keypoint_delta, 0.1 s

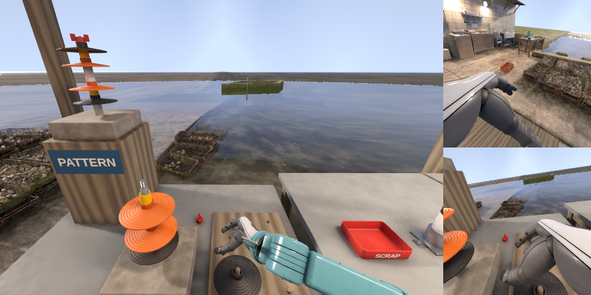R 1 445 383, -72 66 20, 27 0 96, 36, tips 15 12 124, 15 81 125, 6 44 74. L -485 188 66, -54 70 46, 65 0 76, 96, tips 15 12 123, 21 -106 124, 4 -106 125. Base. Head -16 23. Camera 604, 0 39 92, 100 0 0

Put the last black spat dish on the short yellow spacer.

R532534484502502520509502508t500500500i500500500m500500500 L500500500500500500500500500 B500500500 E501500
